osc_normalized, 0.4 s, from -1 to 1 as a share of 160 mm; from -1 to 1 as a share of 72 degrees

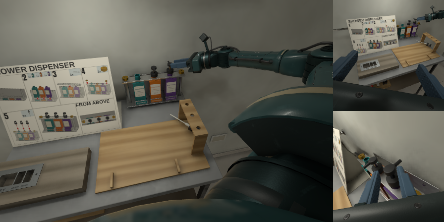R 555 -492 208, 84 46 -30, 45 -89 -9, 32. L 261 330 405, 62 -72 -32, -79 -59 -18, 110. Base. Head -40 44. Camera 92 -53 535, 55 -46 -69, -64 -77 0

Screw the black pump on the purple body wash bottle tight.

[-0.014, 0.032, 0.026, -0.016, 0.117, -0.148, 0.59, 0.000, 0.000, 0.000, 0.000, 0.000, 0.000, -1.00, 0.000, 0.000, 0.000, 0.000, 0.000]
